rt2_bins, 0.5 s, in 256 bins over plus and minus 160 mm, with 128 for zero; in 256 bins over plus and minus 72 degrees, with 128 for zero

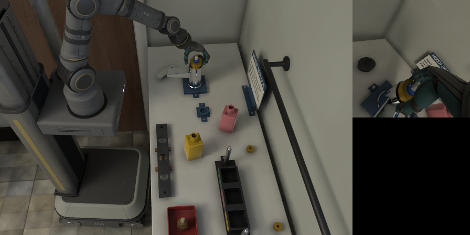R 466 191 142, -1 0 -100, 99 14 -1, 58, tips 13 4 105, 18 74 106, 3 74 105. Base. Camera 428 -743 1007, -2 60 -80, 100 4 0

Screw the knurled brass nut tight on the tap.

0 128 128 128 128 128 191 71 128 128 128 128 128 128 128 128 128 128 128 128
